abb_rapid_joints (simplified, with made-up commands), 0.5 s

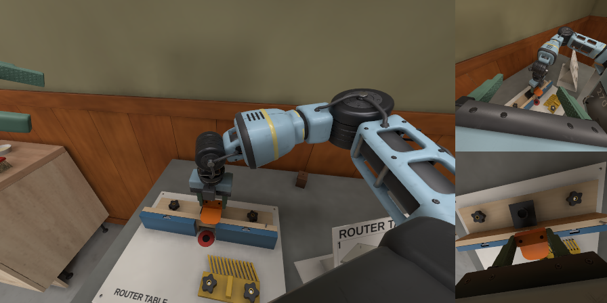R joints 112 28 -109 106 -87 73 104, 436 -103 162, 8 0 -100, -46 -89 -3, 59. L joints 85 44 -26 112 -71 78 -17, 402 140 525, 25 -88 -40, -96 -17 -21, 110. Torso joints 510. Base. Camera 106 -30 592, 77 -28 -57, -34 -94 0
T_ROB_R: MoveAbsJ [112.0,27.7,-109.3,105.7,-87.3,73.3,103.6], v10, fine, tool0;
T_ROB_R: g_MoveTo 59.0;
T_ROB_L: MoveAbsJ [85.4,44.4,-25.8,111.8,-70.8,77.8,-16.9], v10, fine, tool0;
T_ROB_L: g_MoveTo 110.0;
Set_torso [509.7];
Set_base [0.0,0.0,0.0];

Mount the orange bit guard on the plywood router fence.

T_ROB_R: MoveAbsJ [109.3,23.2,-108.7,100.7,-84.2,73.7,105.1], v60, fine, tool0;
T_ROB_R: g_MoveTo 47.7;
T_ROB_L: MoveAbsJ [85.3,44.5,-25.7,111.8,-70.7,77.8,-17.0], v10, fine, tool0;
Set_base [0.0,-0.1,0.0];
